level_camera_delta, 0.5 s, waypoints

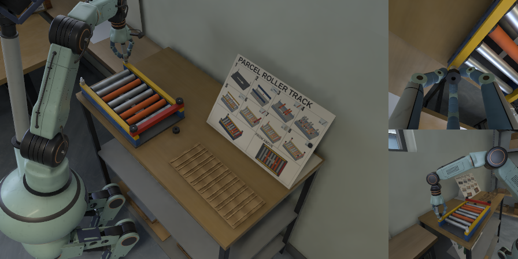R -304 1010 1328, 1 100 0, -67 0 -74, 25, tips 0 -21 148, 19 11 148, -16 9 147. Base. Camera 1108, 0 75 66, 100 0 0

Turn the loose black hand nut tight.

R502501501500636500483t500513492i484491489m513492490 B500500500
